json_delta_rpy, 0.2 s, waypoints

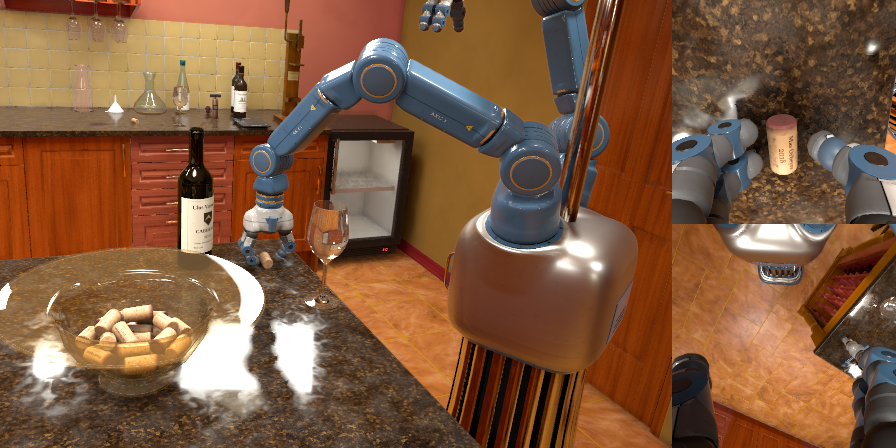R 307 44 544, 0 0 -100, 0 100 0, 115, tips 0 -72 116, 15 70 117, -15 70 117. L 505 377 26, 0 0 -100, -60 -80 0, 37, tips 0 30 116, 15 -29 117, -15 -29 117. Camera -326 1396 576, 51 -79 -33, -82 -57 9

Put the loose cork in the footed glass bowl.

{"right": {"position": {"x": -0.1, "y": 0.1, "z": 0.0}}, "left": {"position": {"x": -0.5, "y": 0.6, "z": -1.4}, "grip": 0.24, "thumb": {"thumb_x": 0.0, "thumb_y": -6.0, "thumb_z": 0.0}, "index": {"index_x": 0.0, "index_y": 3.9, "index_z": 0.0}, "middle": {"middle_x": 0.0, "middle_y": 3.9, "middle_z": 0.0}}}
